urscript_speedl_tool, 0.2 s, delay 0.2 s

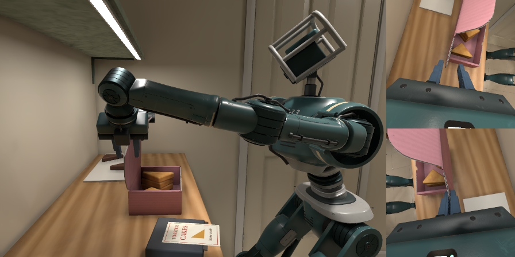R -202 189 956, 8 82 -57, -99 0 -15, 2. L -167 166 632, -7 80 60, 99 0 12, 34. Base. Camera 1224, 0 16 99, 100 -2 0

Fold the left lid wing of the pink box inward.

speedl(in_tool([0.000, 0.000, 0.000, 0.00, 0.00, 0.00]), a=5) # right
rq_move(255) # right
speedl(in_tool([0.004, -0.012, 0.032, -0.03, 0.01, 0.02]), a=5) # left
rq_move(175) # left
set_base([0.000, 0.000, 0.00])
